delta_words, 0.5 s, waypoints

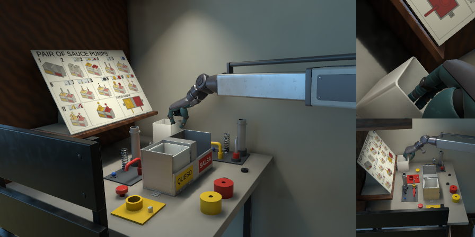R -11 283 1156, -7 97 23, -90 -16 41, 21, tips 15 30 122, 23 66 123, 6 66 123, -9 31 78, -18 32 70. Base. Camera 388, -1 22 98, 100 3 0

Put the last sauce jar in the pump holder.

R right 0 close 18t500510500i500493499m500491501r500500499l500500501 B500500500
